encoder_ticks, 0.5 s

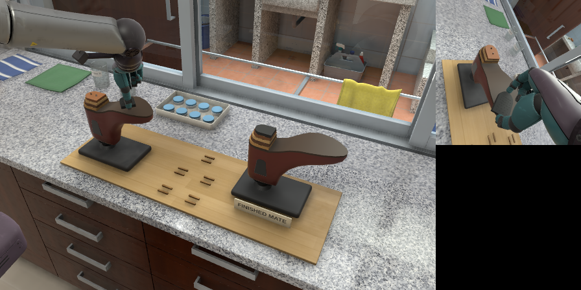R joints 47 20 17 92 34 59 -85, 510 -158 267, 0 -1 -100, 78 63 0, 31, tips 15 14 124, 15 76 125, 6 43 72, -10 40 64, -21 39 58. Torso joints 773. Base. Camera -237 -674 785, 75 26 -61, 33 -94 0
2579,2271,2246,3095,2430,2725,1083,31,15,14,124,15,76,125,6,43,72,-10,40,64,-21,39,58,773,0,0,2048

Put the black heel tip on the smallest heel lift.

2452,2425,2335,2895,2325,2916,949,29,15,15,124,15,75,125,6,43,72,-10,40,64,-21,39,58,773,0,0,2048
